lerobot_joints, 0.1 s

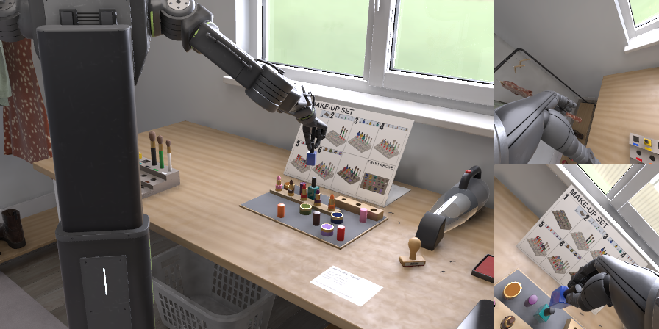R joints -50 41 39 99 32 -44 40, 246 -634 950, -1 -1 -100, 64 -77 0, 8, tips 12 29 105, 21 48 106, 5 50 105, -8 36 47, -19 35 43. L joints 130 25 -112 102 88 -68 77, 548 32 1351, 0 0 -100, -100 0 0, 81, tips 13 10 103, 18 -89 104, 3 -90 105, -11 -90 102, -24 -88 86. Torso joints 918. Base. Camera -1330 -223 1511, 92 -12 -36, -13 -99 0
{"right_j1.pos": -49.7, "right_j2.pos": 40.9, "right_j3.pos": 39.3, "right_j4.pos": 98.5, "right_j5.pos": 32.4, "right_j6.pos": -44.0, "right_j7.pos": 39.8, "right_grip.pos": 9, "right_thumb_x.pos": 12.2, "right_thumb_y.pos": 29.2, "right_thumb_z.pos": 105.0, "right_index_x.pos": 20.6, "right_index_y.pos": 48.2, "right_index_z.pos": 106.0, "right_middle_x.pos": 5.1, "right_middle_y.pos": 50.4, "right_middle_z.pos": 105.1, "right_ring_x.pos": -8.3, "right_ring_y.pos": 35.9, "right_ring_z.pos": 47.2, "right_little_x.pos": -18.6, "right_little_y.pos": 34.8, "right_little_z.pos": 43.0, "left_j1.pos": 130.4, "left_j2.pos": 25.3, "left_j3.pos": -112.3, "left_j4.pos": 101.8, "left_j5.pos": 88.4, "left_j6.pos": -68.5, "left_j7.pos": 76.5, "left_grip.pos": 100, "left_thumb_x.pos": 12.7, "left_thumb_y.pos": 10.3, "left_thumb_z.pos": 103.3, "left_index_x.pos": 17.7, "left_index_y.pos": -89.0, "left_index_z.pos": 104.3, "left_middle_x.pos": 3.3, "left_middle_y.pos": -89.5, "left_middle_z.pos": 105.3, "left_ring_x.pos": -10.5, "left_ring_y.pos": -90.1, "left_ring_z.pos": 102.1, "left_little_x.pos": -23.6, "left_little_y.pos": -87.9, "left_little_z.pos": 85.7, "t1.pos": 917.6, "forward.pos": 0.0, "left.pos": 0.0, "turn_left.pos": 0.0}

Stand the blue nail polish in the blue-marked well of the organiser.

{"right_j1.pos": -46.6, "right_j2.pos": 41.8, "right_j3.pos": 34.7, "right_j4.pos": 108.2, "right_j5.pos": 28.5, "right_j6.pos": -50.5, "right_j7.pos": 42.3, "right_grip.pos": 0, "right_thumb_x.pos": 14.3, "right_thumb_y.pos": 42.0, "right_thumb_z.pos": 101.0, "right_index_x.pos": 18.7, "right_index_y.pos": 40.5, "right_index_z.pos": 103.2, "right_middle_x.pos": 5.0, "right_middle_y.pos": 45.4, "right_middle_z.pos": 103.1, "right_ring_x.pos": -8.4, "right_ring_y.pos": 36.2, "right_ring_z.pos": 46.9, "right_little_x.pos": -18.1, "right_little_y.pos": 35.2, "right_little_z.pos": 43.5, "left_j1.pos": 130.4, "left_j2.pos": 25.3, "left_j3.pos": -112.3, "left_j4.pos": 101.8, "left_j5.pos": 88.3, "left_j6.pos": -68.5, "left_j7.pos": 76.6, "left_grip.pos": 100, "left_thumb_x.pos": 12.7, "left_thumb_y.pos": 10.3, "left_thumb_z.pos": 103.3, "left_index_x.pos": 17.7, "left_index_y.pos": -89.0, "left_index_z.pos": 104.3, "left_middle_x.pos": 3.3, "left_middle_y.pos": -89.5, "left_middle_z.pos": 105.3, "left_ring_x.pos": -10.5, "left_ring_y.pos": -90.1, "left_ring_z.pos": 102.1, "left_little_x.pos": -23.6, "left_little_y.pos": -87.9, "left_little_z.pos": 85.7, "t1.pos": 917.6, "forward.pos": 0.1, "left.pos": 0.3, "turn_left.pos": 0.0}
